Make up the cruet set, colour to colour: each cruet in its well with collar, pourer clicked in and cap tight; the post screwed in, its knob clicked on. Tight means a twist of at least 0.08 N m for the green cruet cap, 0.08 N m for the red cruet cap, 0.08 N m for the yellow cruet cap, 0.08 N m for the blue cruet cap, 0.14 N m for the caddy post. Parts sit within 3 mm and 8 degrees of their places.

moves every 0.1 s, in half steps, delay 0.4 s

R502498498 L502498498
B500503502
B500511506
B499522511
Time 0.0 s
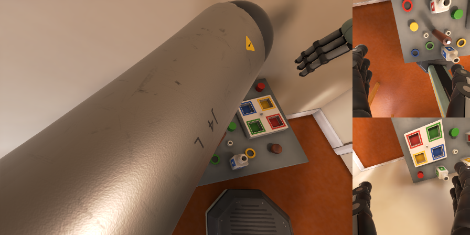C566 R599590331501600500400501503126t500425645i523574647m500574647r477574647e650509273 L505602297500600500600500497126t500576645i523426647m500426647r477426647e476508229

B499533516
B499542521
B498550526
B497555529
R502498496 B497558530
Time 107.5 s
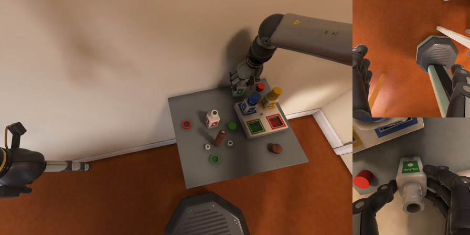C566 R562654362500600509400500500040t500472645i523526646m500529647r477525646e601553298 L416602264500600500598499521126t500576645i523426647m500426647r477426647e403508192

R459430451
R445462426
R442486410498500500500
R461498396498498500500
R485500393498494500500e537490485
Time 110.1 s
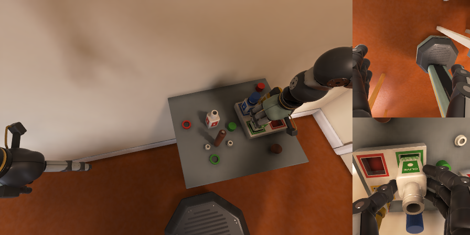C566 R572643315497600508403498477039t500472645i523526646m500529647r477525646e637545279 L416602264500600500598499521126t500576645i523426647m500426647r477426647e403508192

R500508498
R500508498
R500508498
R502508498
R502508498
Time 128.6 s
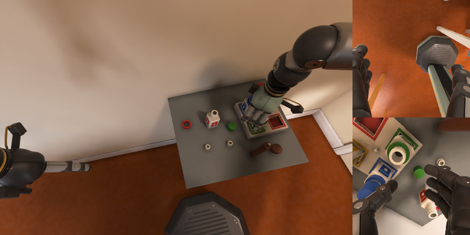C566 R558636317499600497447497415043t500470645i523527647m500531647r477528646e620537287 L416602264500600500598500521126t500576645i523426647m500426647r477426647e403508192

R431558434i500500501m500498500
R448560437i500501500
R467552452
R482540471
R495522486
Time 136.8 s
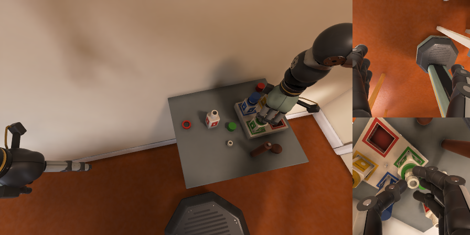C566 R572635316498600493449492414021t500484644i523512644m500522647r477510644e632539282 L416602264500600500598500521126t500576645i523426647m500426647r477426647e403508192

R440580500506498498500t500493500i500508500m500506500r500509500
R460584499506500500500t500492500i500510500m500507500r500509500
R474572498i500507500m500505500r500507500
R486556497t500496500
R494534498502500500500
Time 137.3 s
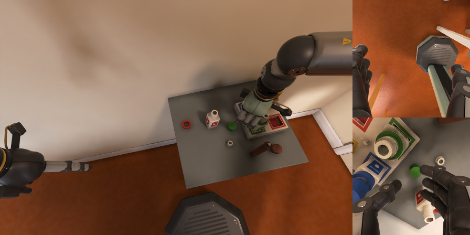C566 R555643317500600498450498414034t500474645i523523646m500526647r477523646e618539289 L415602264500600500598499521126t500576645i523426647m500426647r477426647e403508192

hold
hold
hold
hold
hold
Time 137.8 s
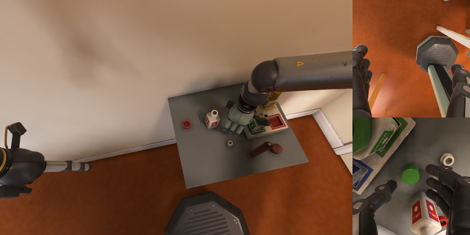C566 R549658317500600500450500414046t500468645i523531646m500532647r477531646e609548295 L416602264500600500598500521126t500576645i523426647m500426647r477426647e403508192

R504514502
R504528504t500502500i500499500m500498500r500499500
R504534502t500505500i500495500m500494500r500495500
R502530498t500509500i500492500m500491500r500492500
R502518498t500511500i500489500m500489500r500489500
R502506498500498500500t500502500i500499500m500499500r500499500
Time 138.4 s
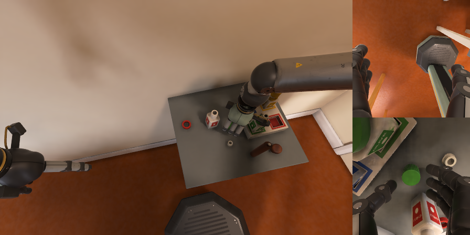C566 R549660317500600500450500414046t500467645i523531646m500532647r477531646e609549295 L416602264500600500598499521126t500576645i523426647m500426647r477426647e403508192

Rt500504499i500498500m500497499r500498500
R502498498500502500500t500506498i500498499m500496498r500498499
Rt500508497m500494498r500496499
R502500498500498500500
R500500498500498500500t500507499i500497500m500493499r500497500
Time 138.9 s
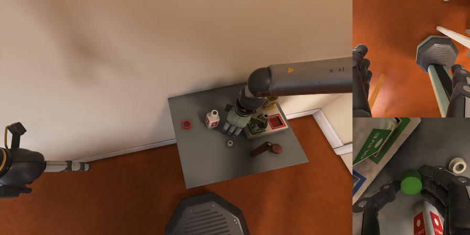C566 R549665317500600500450500413031t500475645i523523646m500524647r477523646e608553296 L416602264500600500598500521126t500576645i523426647m500426647r477426647e403508192

R500494498t500506499
R504472498e506478496
R508446497500496502500t500506499i500498500m500490498r500498500e511460489
R518420497500480502500e523452482
R528404496500460500500e536440474
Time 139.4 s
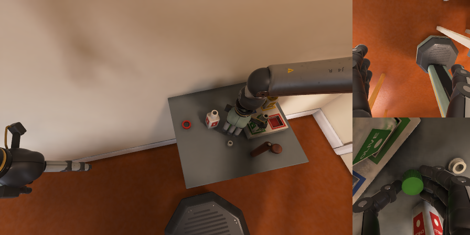C566 R549665317500600500450500413028t500478644i523520646m500524647r477520646e608553296 L416602264500600500598499521126t500576645i523426647m500426647r477426647e403508192

R534398496500444500500
R538402493500432498500t500507498i500499500m500489497r500499500
R536416494500428498500
R534434496500428500500
R534454498500426500500
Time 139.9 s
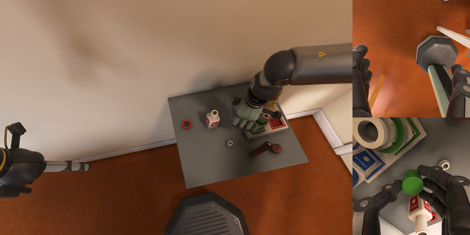C566 R554646317499600500469500405028t500478645i523518646m500524647r477518646e614542292 L416602264500600500598499521126t500576645i523426647m500426647r477426647e403508192

R534470496500426500500e518476477
R536482496502424500500e519480479
R538490495502428500500
R536500496500440498500
R532508496500456498500
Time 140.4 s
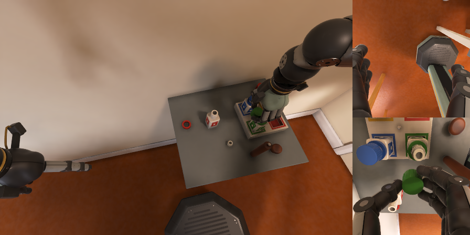C566 R563628316500600500536500407028t500479645i523517646m500524647r477517646e623530283 L416602264500600500598499521126t500576645i523426647m500426647r477426647e403508192

R518506497500476500500
R506502498500492500500
hold
R500498498
hold
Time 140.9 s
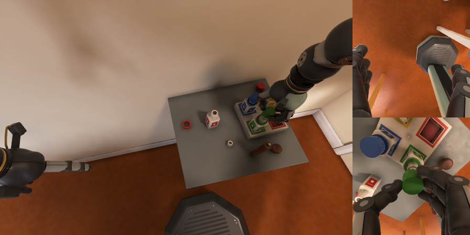C566 R572628315500600500579500439028t500479645i523517646m500524647r477517646e630528278 L416602264500600500598499521126t500576645i523426647m500426647r477426647e403508192

R502502498
R502506500e500512506
R502508500e503518508
R500508498e503518508
R500508498
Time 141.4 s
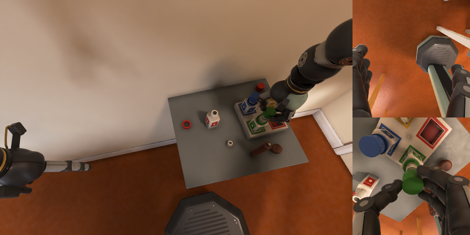C566 R572628315500600500580500440028t500479645i523517646m500524647r477517646e630528277 L416602264500600500598499521126t500576645i523426647m500426647r477426647e403508192

R500510498
R502510498
R502508498
R500508498
R500508498
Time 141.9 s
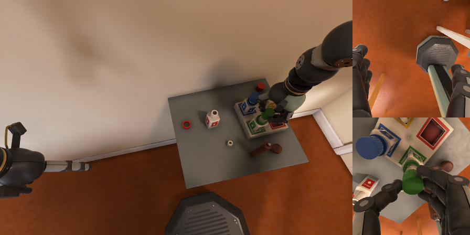C566 R572630315500600500580500440028t500479645i523517646m500524647r477517646e631531279 L416602264500600500598500521126t500576645i523426647m500426647r477426647e403508192

R502510498
R502510498
R502508498
R500508498
hold
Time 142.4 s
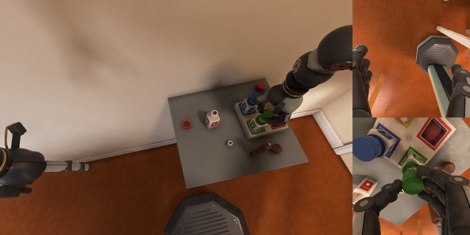C566 R572633315500600500580500440028t500479645i523517646m500524647r477517646e630533280 L416602264500600500598500521126t500576645i523426647m500426647r477426647e403508192

hold
hold
hold
hold
hold
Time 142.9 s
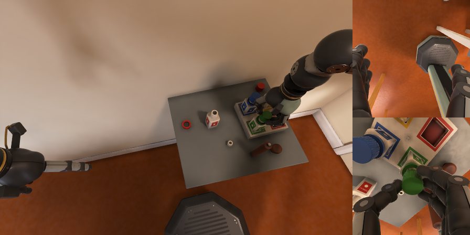C566 R572635315500600500580500440028t500478645i523517646m500524647r477517646e630534280 L416602264500600500598500521126t500576645i523426647m500426647r477426647e403508192

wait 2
R502500500500544500500
R504500500500588502500
R504500500500604502500
R504500500500606500500e504510502
R504500500500606500500
R504500500500606500500
R504500498500608500500e502510502
R504500498500606502500
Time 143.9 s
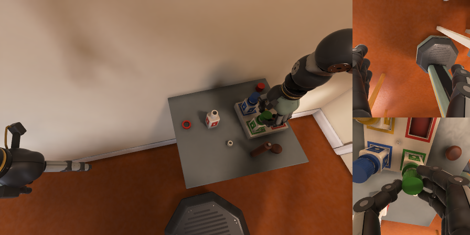C566 R572635315500600500541500409028t500478645i523517646m500524647r477517646e632537280 L416602264500600500598499521126t500576645i523426647m500426647r477426647e403508192

R504500498500606502500
R504500496498606500500e500510504
R502500496498606500500
R502500496500606500500
R502500496500606500500e496492500
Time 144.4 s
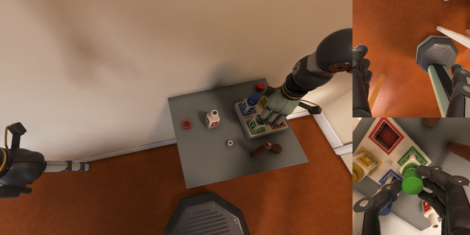C566 R573635316499600500445500416028t500478645i523517646m500524647r477517646e634540280 L416602264500600500598499521126t500576645i523426647m500426647r477426647e403508192

R502500496500606500500
R502500496498608500500e498494500
R502500496498606502500
R500500496500604500500
R500500496500606500500e494494502
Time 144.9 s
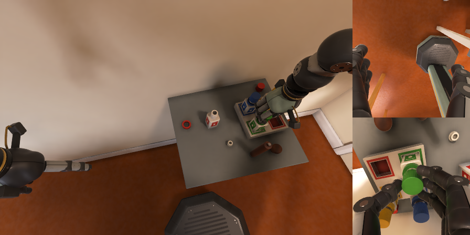C566 R573636315500600500400500491028t500478645i523517646m500524647r477517646e634541280 L416602264500600500598499521126t500576645i523426647m500426647r477426647e403508192

R500500496498606500500e490488503
R500500496498598500500
R500500498500564500500
hold
hold
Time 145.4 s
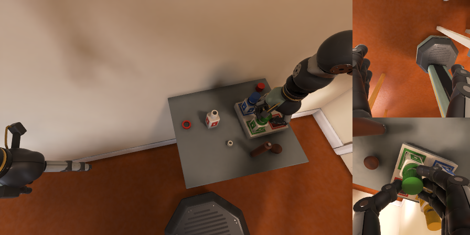C566 R573636314500600501446499584028t500478645i523517646m500524647r477517646e634541280 L416602264500600500598500521126t500576645i523426647m500426647r477426647e403508192

hold
R500500498500502500500t500503499m500494499
Rt500499500m500499500
R502498498500502500500i500501500m500501500r500501500
R502498498500496500500
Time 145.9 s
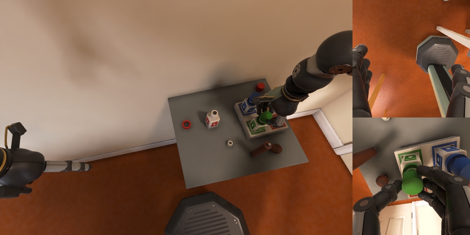C566 R573636314500600501491499600028t500478645i523517646m500524647r477517646e634541280 L416602264500600500598500521126t500576645i523426647m500426647r477426647e403508192

R502500498500458500500t500499500i500502500m500501500r500502500e496492500
R500500500500414500500i500502500m500501500r500502500
R500498500500394500500t500494500i500506500m500505500r500506500
R502498500500392500500t500493500i500508500m500506499r500508500e494488500
R502498500502392500500i500508501m500504499r500508501
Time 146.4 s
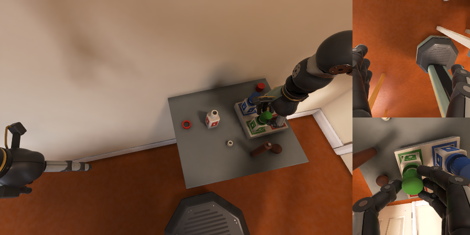C566 R573636314500600500487500599031t500477645i523518646m500526647r477518646e634541280 L416602264500600500598500521126t500576645i523426647m500426647r477426647e403508192

R502498500502392500500t500497500m500500499e494484498
R502500500500390500500m500498500
R502498500500390500500
R500498500502392500500i500501500m500498500r500501500e492488501
R500498500502392500500
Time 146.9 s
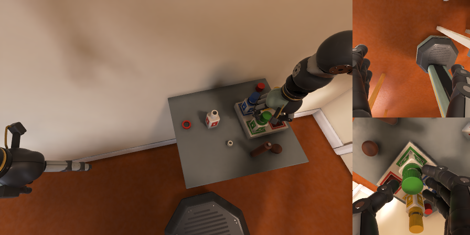C566 R573636315500600500410500544042t500471645i523526646m500531647r477526646e633538280 L416602264500600500598500521126t500576645i523426647m500426647r477426647e403508192

R500498500502390500500
R500500500502392500500e496506504
R500498500502392498500
R500498498500392498500
R498498498500392500500
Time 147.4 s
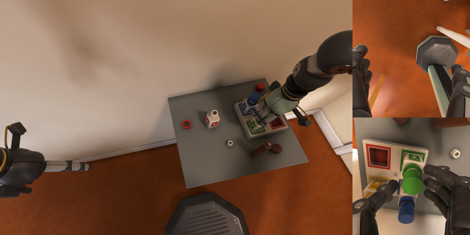C566 R573636315500600500411500455040t500470645i523528647m500529647r477528647e632535280 L416602264500600500598500521126t500576645i523426647m500426647r477426647e403508192

R498500498502392500500e498504502
R500500498502392500500
R500498498500392500500
R498498498500390500500
R500498496502392500500e498508504
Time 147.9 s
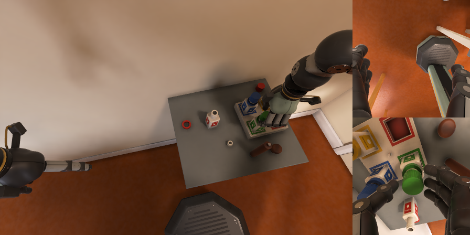C566 R572636315500600500502500400040t500470645i523528647m500528647r477528647e631535280 L416602264500600500598499521126t500576645i523426647m500426647r477426647e403508192

R500498496502390500500
R502500496502398500500t500502500i500498500m500498500r500498500
R502500496500436500500t500505500i500495500m500495500r500495500
R500498498500474500500
Rt500505500i500495500m500495500r500495500
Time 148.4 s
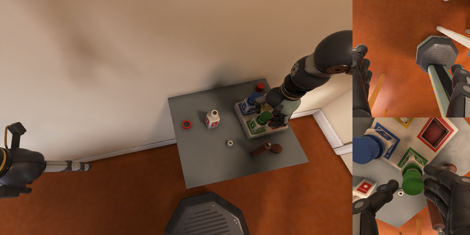C566 R572636315500600500587500450040t500470645i523528647m500528647r477528647e631535280 L416602264500600500598499521126t500576645i523426647m500426647r477426647e403508192

R500498498500498500500t500505500i500496500m500499500r500495500
R500498498500498500500t500502499i500499499m500499499r500499499
R502498498500504500500t500505498i500499499m500497499r500499499
R502500500500544500500t500506498i500498499m500494499r500498499
R502500500500586500500
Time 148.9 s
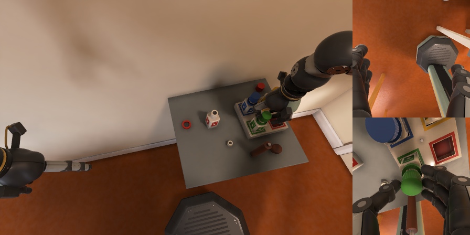C566 R572636315500600500599500488032t500475645i523523647m500524647r477523647e631535280 L416602264500600500598500521126t500576645i523426647m500426647r477426647e403508192

R502498500500606500500t500506499i500497500m500493499r500497500e502512504
R502498500500608502500i500497500
R502500500500608502500t500506499m500492498r500498500e502510502
R502500498498610500500i500498500m500491498r500498500
R502500498498608500500i500498500m500490498
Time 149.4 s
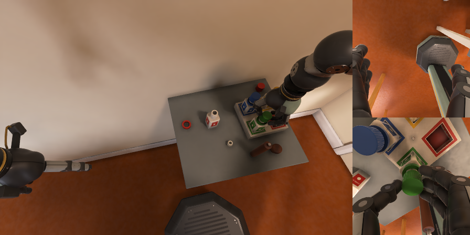C566 R572636315500600500586500449029t500478644i523520646m500525647r477520646e631536280 L416602264500600500598500521126t500576645i523426647m500426647r477426647e403508192

R502500498500610500500t500506498e500512504
R504500498500610500500m500491498r500499500
R504500498500610500500t500505499m500492499
R502500498500608500500t500504499i500501500m500493498e502508502
R502500498500608500500t500503499r500501500e498502502
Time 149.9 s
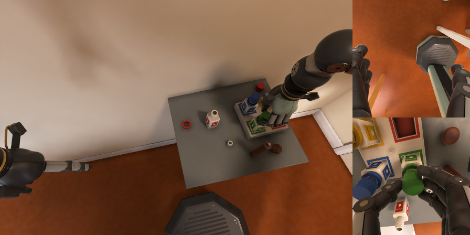C566 R572636315500600500501500400028t500479644i523517646m500525647r477517646e633540281 L416602264500600500598499521126t500576645i523426647m500426647r477426647e403508192

R502500498498610502500m500493498e494492500
R502500498498610502500t500502500
R502500498500610500500i500501500m500492498e498502502
R502500496500610500500t500504499
R500500496500608500500e500504502
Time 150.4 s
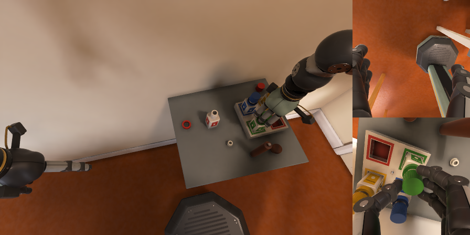C566 R573636315500600500415500448029t500478645i523517646m500525647r477517646e634542281 L416602264500600500598500521126t500576645i523426647m500426647r477426647e403508192

R500500496498608500500e496490500
R500500496498610502500
R500500498500610500500i500499500e500504502
R500500498500610500500
R500500498500600500500
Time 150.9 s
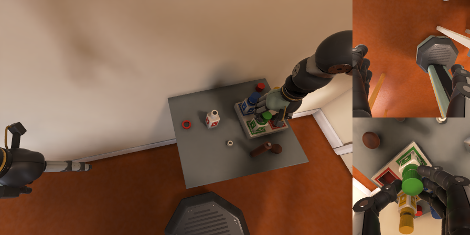C566 R573636315500600500411500545029t500478645i523518646m500524647r477518646e634542281 L416602264500600500598500521126t500576645i523426647m500426647r477426647e403508192

R500500498500564500500e500504502
R502500498500524500500
hold
hold
hold
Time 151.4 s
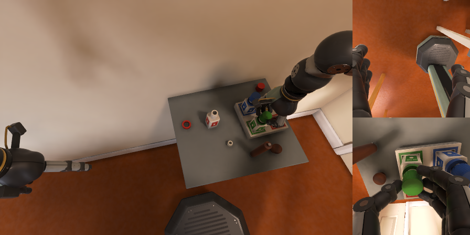C566 R573636314500600500486500599028t500478645i523517646m500524647r477518646e634543281 L416602264500600500598499521126t500576645i523426647m500426647r477426647e403508192

hold
R500498498500502502500t500502499m500496499
Rt500501500m500499500
R502500498500502500500t500499500i500501500m500501500r500501500
R502500498500496500500m500501500
R502500500502458500500t500499500i500502500m500501500r500502500
R502498500502414500500t500498500i500502500m500501500r500502500e494488500
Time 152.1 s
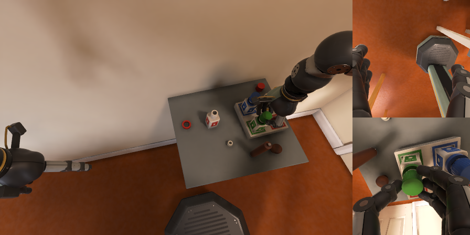C566 R573636314500600500491500600029t500478645i523517646m500524647r477518646e634543281 L416602264500600500598499521126t500576645i523426647m500426647r477426647e403508192

R502498500502396500500t500494500i500506500m500505500r500506500
R502498500500392500500t500493500i500508501r500508501
R502500498500392498500t500495500i500508501m500503500
R500498500502392500500m500500499r500505501e492486501
R500498500502390500500m500498499
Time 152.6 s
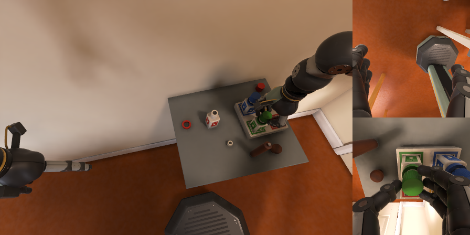C566 R573637315500600500461500592032t500476645i523519646m500526647r477519646e634542281 L416602264500600500598500521126t500576645i523426647m500426647r477426647e403508192

R502498500502390500500
R500498498500392500500m500499500e494488500
R500498500500392500500
R500498500502392500500e490484501
R500500498502392500500
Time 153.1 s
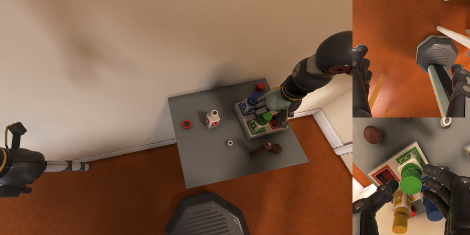C566 R573636315500600500401500515041t500470645i523527647m500529647r477527647e633539280 L416602264500600500598500521126t500576645i523426647m500426647r477426647e403508192

R500498498502392500500
R500498498502392500500e494504504
R500498500502392500500
R500500500502390500500
R500498498502392498500
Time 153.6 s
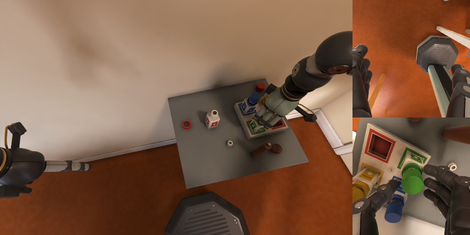C566 R573636315500600500436500423040t500470645i523527647m500528646r477527647e632536280 L416602264500600500598500521126t500576645i523426647m500426647r477426647e403508192

R498498496502390498500
R500498496500392500500e498510504
R502500498500390500500
R502500498502392500500
R500498498502400500500t500502500i500498500m500499500r500498500
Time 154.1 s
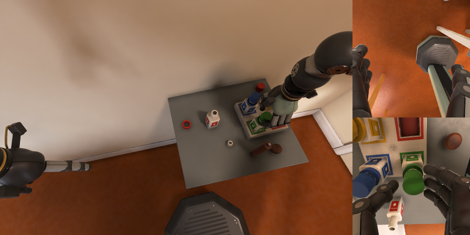C566 R573636315500600500532500405040t500470645i523527647m500528646r477527647e631535280 L416602264500600500598500521126t500576645i523426647m500426647r477426647e403508192

R500498496500436500500t500505500i500495500m500495500r500495500
R500498498500474500500m500492500
R500498498500494500500t500505500i500495500m500495500r500495500
R500498498500498500500t500505500i500495500m500495500r500494500
R502500498500498500500t500501500i500499500m500499500r500499500
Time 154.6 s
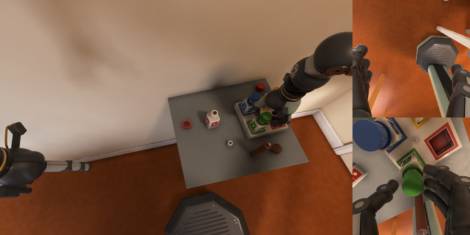C566 R572637315500600500597500476040t500470645i523527647m500528646r477527647e631535280 L416602264500600500598500521126t500576645i523426647m500426647r477426647e403508192

R502500498500498500500t500504498i500499499m500497499r500499499
Rt500507498i500498499m500494499r500498499
Rt500510497i500496499m500493498r500496499
hold
Rt500509497i500496499m500490497r500496499
